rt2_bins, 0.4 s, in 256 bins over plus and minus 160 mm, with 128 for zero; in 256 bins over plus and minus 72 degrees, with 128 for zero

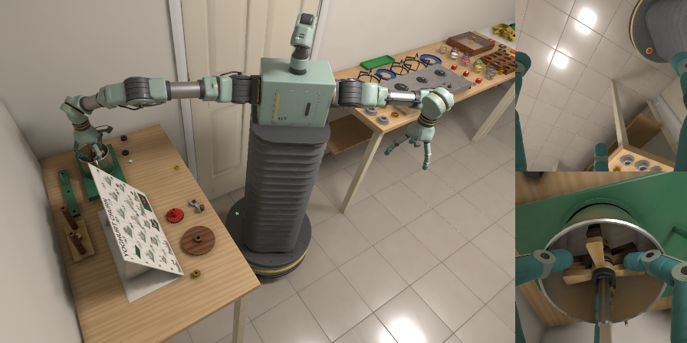R 131 -811 113, 0 2 -100, 97 -23 -1, 54, tips 0 -39 137, 27 19 143, -28 19 143. L 240 442 286, 1 0 -100, 0 -100 0, 142, tips 0 82 147, 71 -41 147, -71 -41 147. Base. Camera 1122 -224 1113, -68 7 -73, 3 100 7

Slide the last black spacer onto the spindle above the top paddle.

0 129 128 133 128 128 128 83 128 129 128 133 129 127 124 128 126 128 128 128 128 128 128 0 128 128 128 128 128 128 128 128 128 128 128 128
